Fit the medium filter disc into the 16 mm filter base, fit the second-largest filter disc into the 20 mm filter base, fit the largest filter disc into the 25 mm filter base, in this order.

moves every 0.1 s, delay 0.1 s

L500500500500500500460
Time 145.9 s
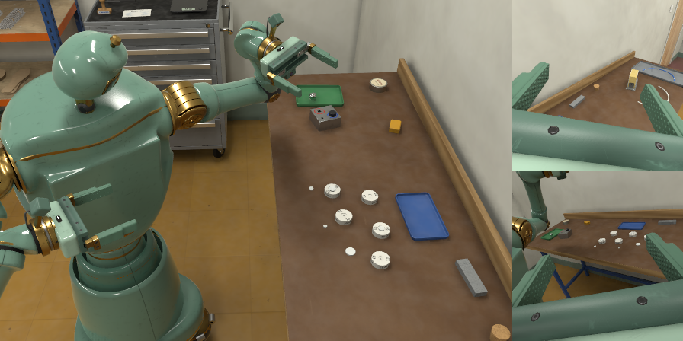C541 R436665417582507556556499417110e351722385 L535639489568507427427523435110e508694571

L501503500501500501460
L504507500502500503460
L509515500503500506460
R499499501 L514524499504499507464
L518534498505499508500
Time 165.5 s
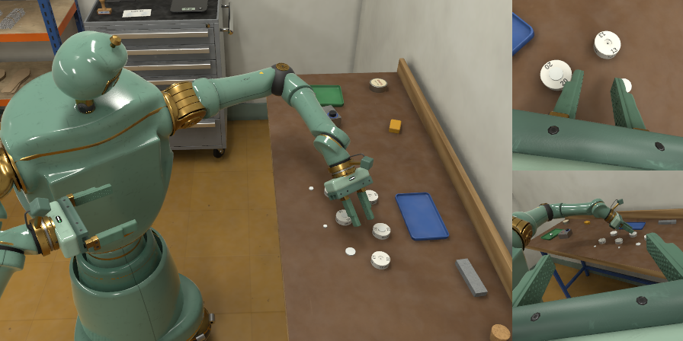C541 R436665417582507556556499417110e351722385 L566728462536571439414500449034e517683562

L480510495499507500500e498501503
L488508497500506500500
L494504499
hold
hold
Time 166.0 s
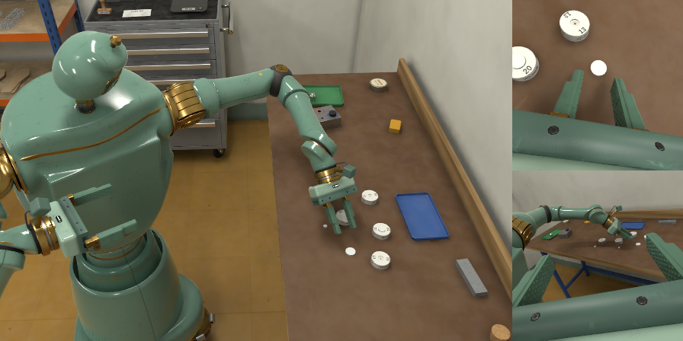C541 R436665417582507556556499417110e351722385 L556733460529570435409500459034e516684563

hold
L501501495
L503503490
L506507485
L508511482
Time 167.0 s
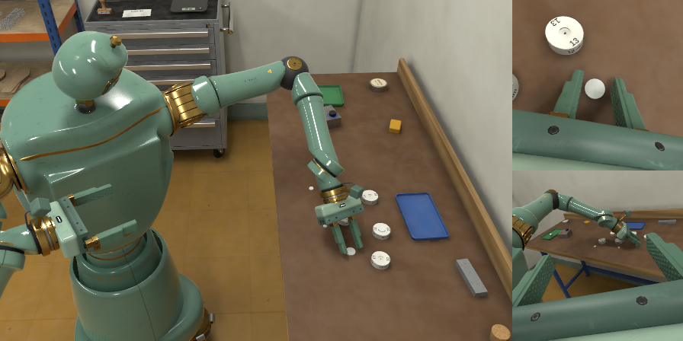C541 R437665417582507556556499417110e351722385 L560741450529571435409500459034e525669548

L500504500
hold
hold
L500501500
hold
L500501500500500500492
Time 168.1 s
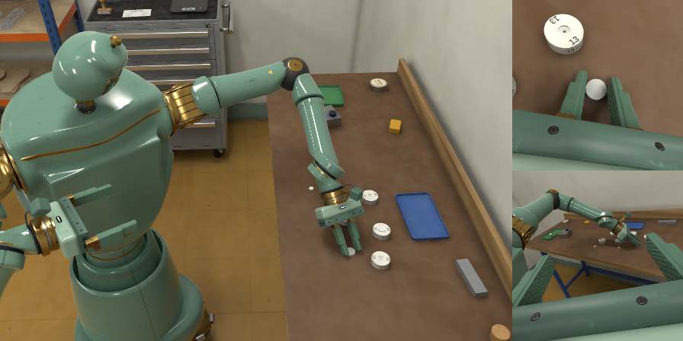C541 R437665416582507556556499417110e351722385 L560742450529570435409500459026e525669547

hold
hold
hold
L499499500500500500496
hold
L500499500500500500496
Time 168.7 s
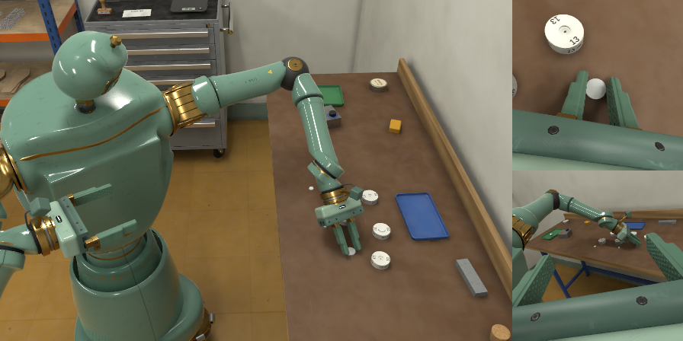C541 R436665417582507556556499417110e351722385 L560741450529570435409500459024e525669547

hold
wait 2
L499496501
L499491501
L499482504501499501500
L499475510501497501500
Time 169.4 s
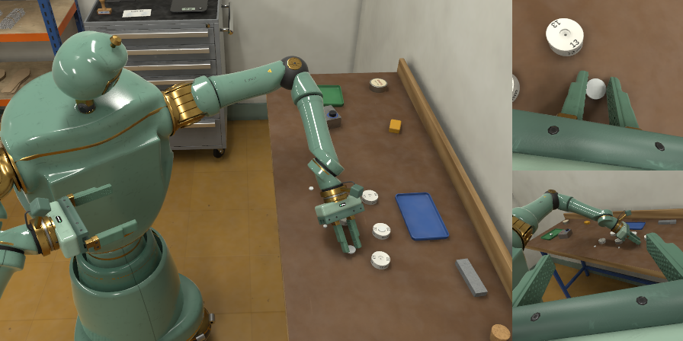C541 R436665417582507556556499417110e351722385 L560739451529571435409500459024e525669548

L496472524502495501500
L493475537503495502500e473561543
L489483545502495503500e466567538
L490490550503494502500
L491495553504494501500
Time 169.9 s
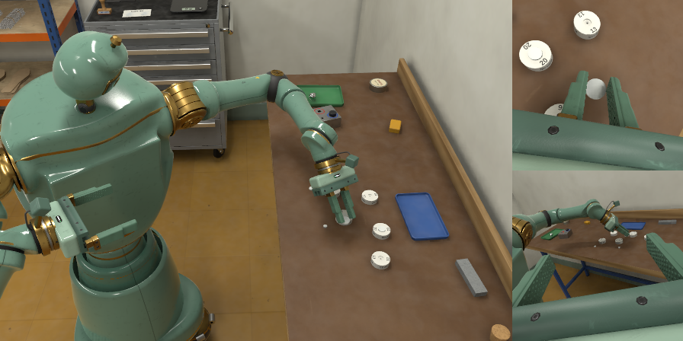C541 R436665417582507556556499417110e351722385 L557727467532573440413498451024e514690565

L490498553504494502500
L490502553503494502500
L491505553503494502500
L491509553504494502500
L491511551504494502500
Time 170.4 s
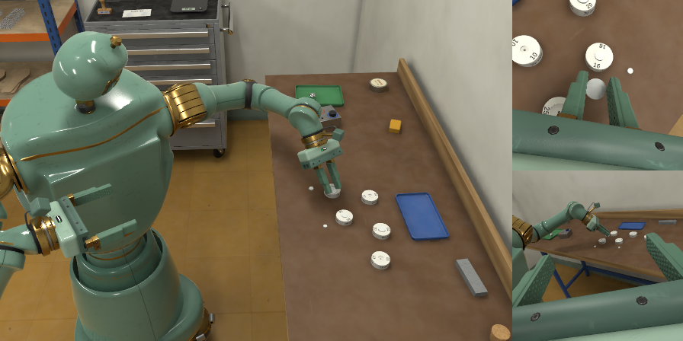C541 R436665417582507556557499418110e351722385 L552727494536577447418498443024e493704579

L492513544504494502500
L493514536503494502500
L495513525503495502500
L497509516502496501500
hold
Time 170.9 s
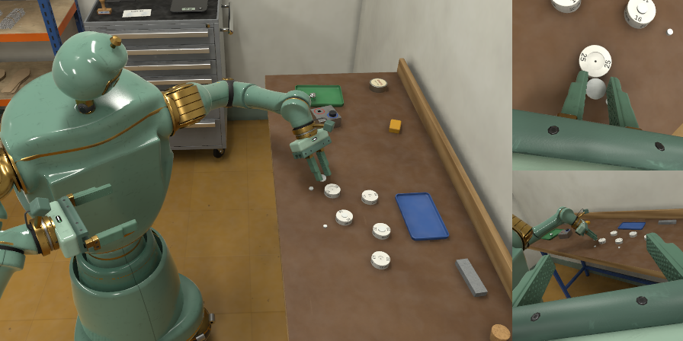C541 R436665417582507556556499417110e351722385 L548734513538581455424499435024e477707586

L500501503501499500500
hold
hold
L504501494
L510502488
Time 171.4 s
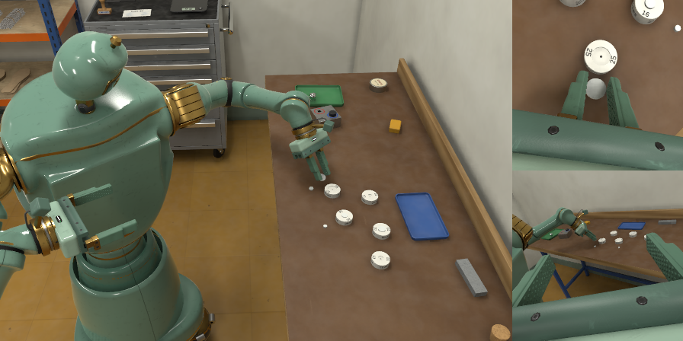C541 R436665417582507556556499417110e351722385 L548735514538581456425500434024e476707586

L514503484
L515504484
L511504488
L506503492
L503501496
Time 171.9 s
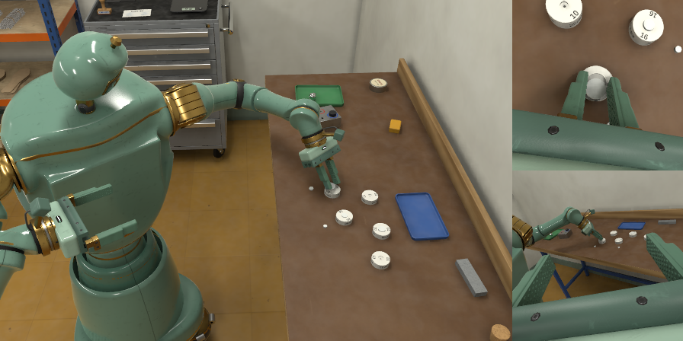C541 R437665417582507556556499417110e351722385 L555737506538581456425500434024e485707583

L501501499
L501501500
L501500499
L501500499
L500500499
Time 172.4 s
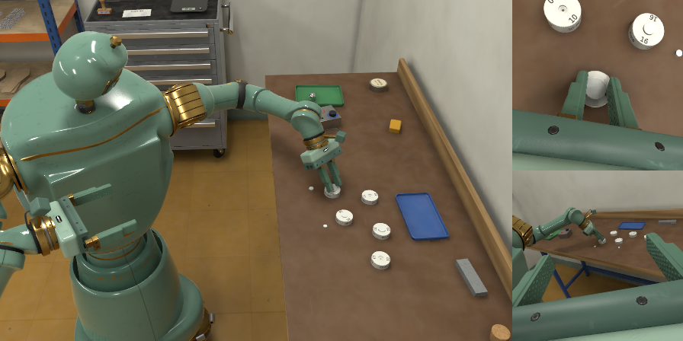C541 R436665417582507556556499417110e351722385 L556738505538581456425500434024e486707582

L500500499498500499500
L500500500497500497500
L500501501495500496500
L499500500494500495500
L499500500493500494500
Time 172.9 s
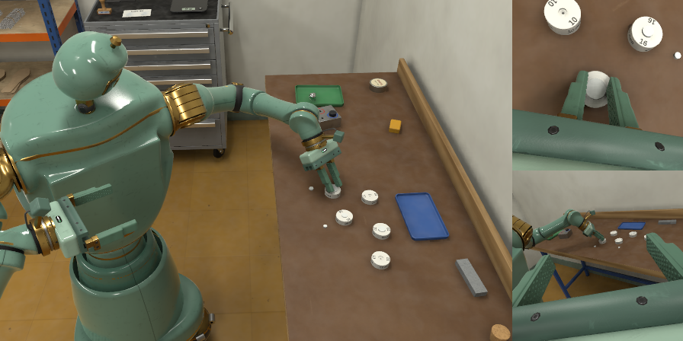C541 R436665417582507556556499417110e351722385 L556738505542577452425499434024e483709582

L499500501494499494500
L499500501496499496500
L500500500
hold
hold
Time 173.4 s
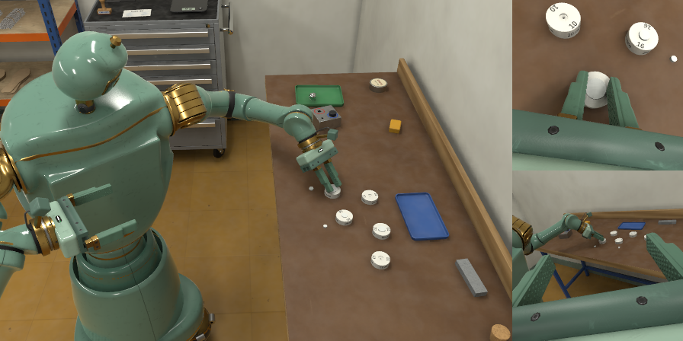C541 R436665417582507556556499417110e351722385 L556738505547570447426500433024e477715581

L500499501500500500512
hold
hold
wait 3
L499495500
L499489501500501500540
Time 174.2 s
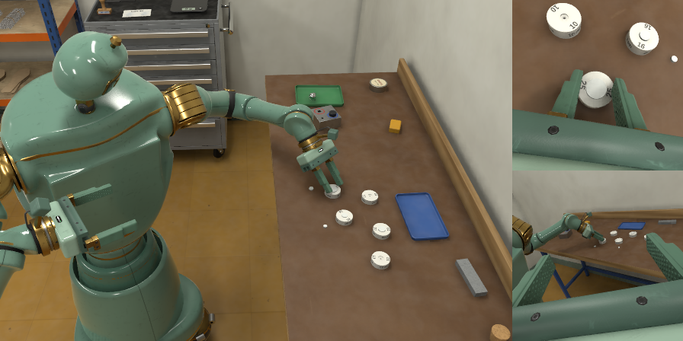C541 R436665417582507556556499417110e351722385 L556738505547570447426500433036e477715581

L497481503500501500540
L494473506500500500540
L489466512500500500534
L484462518
L482465520
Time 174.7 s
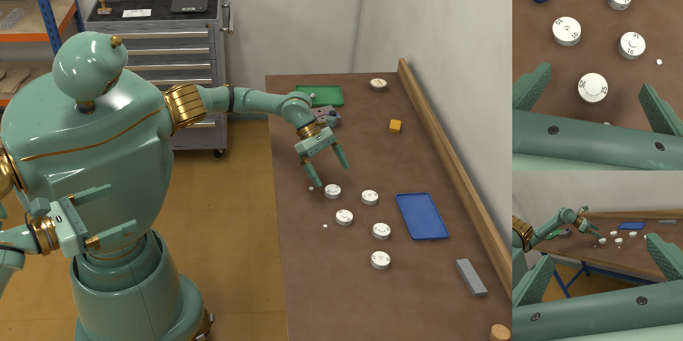C541 R437665417582507556556499417110e351722385 L553727508547570447425500434110e477711584

L483471519
L486480516
L490487511
L495493506
hold
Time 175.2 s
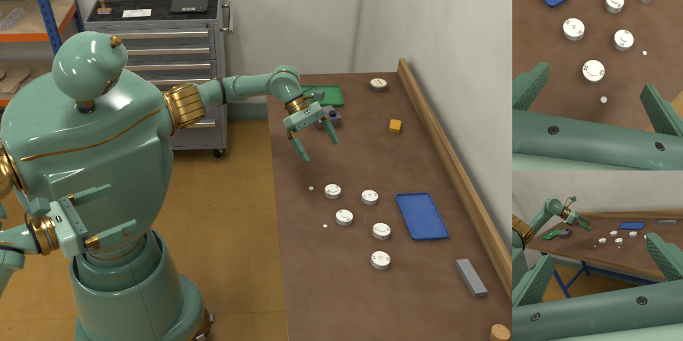C541 R436665417582507556556499417110e351722385 L545713517547570447425500434110e470707588

hold
hold
hold
hold
hold
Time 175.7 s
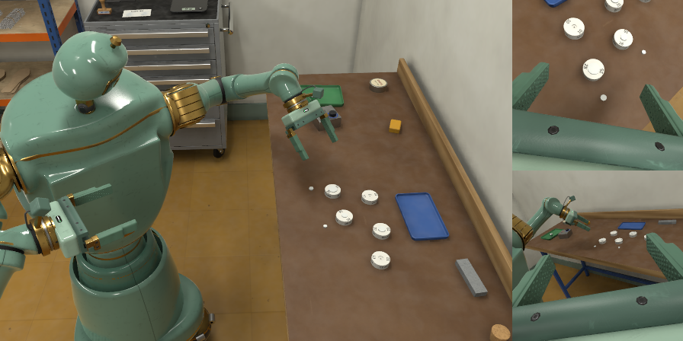C541 R436665417582507556556499417110e351722385 L545713517547570447425500434110e470707588

hold
hold
hold
hold
hold
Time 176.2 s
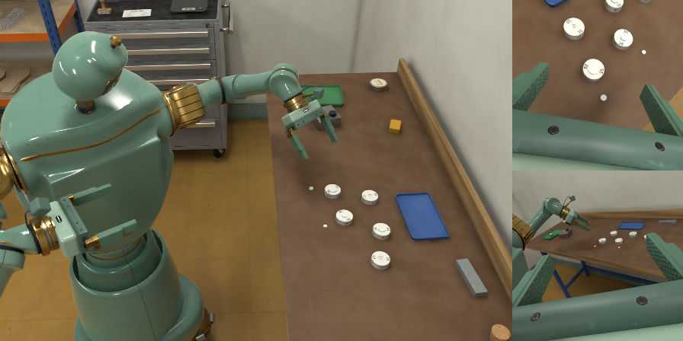C541 R436665417582507556556499417110e351722385 L545713517547570447425500434110e470707588

done
